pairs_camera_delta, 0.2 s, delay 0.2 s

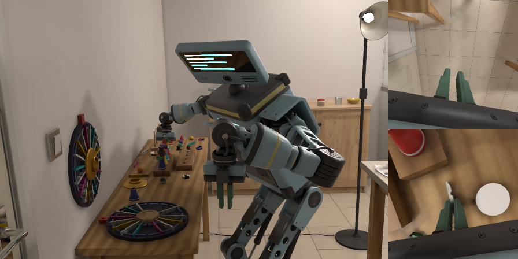R -171 140 2376, -2 99 -11, -98 1 19, 6. L 89 211 1132, 4 97 23, 97 1 -25, 13. Base. Camera 678, -5 -97 -23

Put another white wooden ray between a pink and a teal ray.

R: position x=-2 y=-32 z=-6 rotation rx=+0.2 ry=-0.3 rz=-0.2 grip=-6 | base forward=+0 left=+0 turn_left=+0.0
